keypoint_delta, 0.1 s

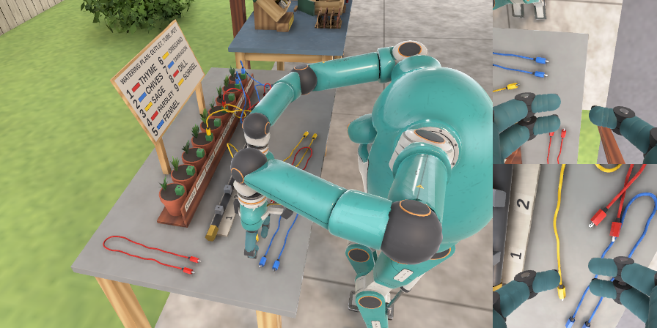R -24 825 850, 0 100 -1, 100 0 7, 26, tips 0 -23 130, 12 21 131, -12 21 131. L -35 710 553, 0 100 0, -25 0 -97, 26, tips 0 22 130, 12 -21 131, -12 -21 130. Base. Camera 933, -5 65 76, 100 8 0

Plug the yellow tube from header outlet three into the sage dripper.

R500500499504500501495500500t500500500i500500500m500501501 L500500499499501496501501504t500500500i500500500m500500500 B500531500
